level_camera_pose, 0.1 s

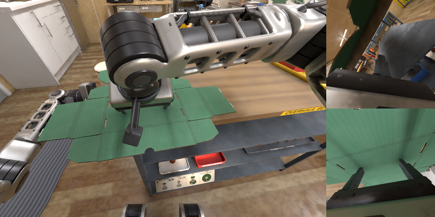R -49 241 241, -8 87 48, -99 0 -17, 100. L -197 337 402, 99 3 14, 2 94 -34, 0. Base. Head 0 46. Camera 1099, 0 72 70, 100 0 0
R488560310492587548401500483100 L451584351599503514502594466000 B500500500 E500500

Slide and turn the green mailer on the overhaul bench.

R488560309490585552402500482091 L452582352599503515502594466000
